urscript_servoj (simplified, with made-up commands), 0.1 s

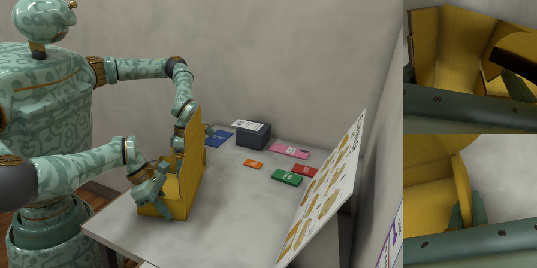R joints 102 31 -106 116 72 -88 115, 549 -94 800, 53 3 -85, 10 -100 2, 10. L joints 106 37 -105 106 114 -86 100, 504 143 797, 0 -8 -100, 11 -99 8, 110. Torso joints 199. Base. Camera 814 -658 1335, -27 86 -43, 95 30 1
right: servoj([1.7730, 0.5394, -1.8420, 2.0170, 1.2635, -1.5371, 2.0115])
right: rq_move(233)
left: servoj([1.8522, 0.6530, -1.8275, 1.8499, 1.9828, -1.4933, 1.7369])
left: rq_move(0)
set_torso([0.199])
set_base([0.000, 0.000, 0.0000])

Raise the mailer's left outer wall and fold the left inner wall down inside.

right: servoj([1.7736, 0.5422, -1.8411, 2.0197, 1.2624, -1.5386, 2.0114])
right: rq_move(236)
left: servoj([1.8482, 0.6553, -1.8203, 1.8521, 1.9798, -1.4813, 1.7296])
set_torso([0.198])
set_base([0.000, 0.000, -0.0003])
